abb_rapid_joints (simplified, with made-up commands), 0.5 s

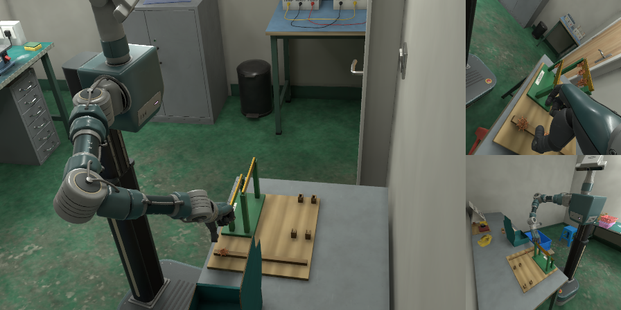R joints 84 62 -122 114 108 -30 -73, 386 -137 881, 15 2 -99, -17 99 0, 28, tips 16 17 107, 16 77 107, 6 44 74, -10 41 66, -21 39 59. Torso joints 783. Base. Camera 956 -1072 1938, -38 72 -58, 91 40 -10
MoveAbsJ [83.7,62.0,-121.6,113.9,107.6,-29.7,-72.7], v10, fine, tool0;
g_MoveTo 28.5;
Set_thumb [16.3,16.8,106.9];
Set_index [16.4,76.9,107.4];
Set_middle [6.2,43.7,74.1];
Set_ring [-9.7,40.6,65.6];
Set_little [-21.2,38.8,59.5];
Set_torso [782.8];
Set_base [0.0,0.0,0.0];

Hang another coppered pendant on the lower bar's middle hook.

MoveAbsJ [74.4,55.7,-120.3,100.9,118.1,-28.5,-77.0], v150, fine, tool0;
g_MoveTo 28.9;
Set_thumb [16.2,16.8,106.9];
Set_middle [6.2,43.7,74.2];
Set_ring [-9.8,40.5,65.0];
Set_little [-20.7,39.0,59.5];
